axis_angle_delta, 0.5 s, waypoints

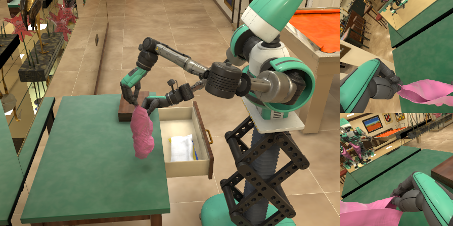R 541 -25 995, 64 54 -55, 66 -75 3, 0, tips 16 44 124, 21 52 126, 5 49 126, -13 47 121, -27 49 110. L 564 90 1142, -12 8 -99, -96 -27 9, 0, tips 14 -46 123, 22 -51 126, 5 -50 127, -13 -47 121, -27 -49 109. Base. Camera 531 1254 1806, -8 -84 -53, -100 9 0

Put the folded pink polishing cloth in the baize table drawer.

right position: -0.6 -2.8 2.1; rotation: -0.54 0.38 0.75 17.3; thumb: 0.5 3.6 -2.0; index: -0.3 -2.4 -1.1; middle: 0.0 -1.2 -0.7; ring: 0.0 0.0 0.0; little: 0.0 0.0 0.0
left position: -1.0 0.0 -1.4; rotation: -0.59 -0.20 -0.78 7.8; thumb: 0.6 -3.2 -1.9; index: -0.4 2.3 -1.2; middle: 0.1 1.2 -0.7; ring: 0.0 0.0 0.0; little: 0.0 0.0 0.0
base: 0.0 0.0 0.0
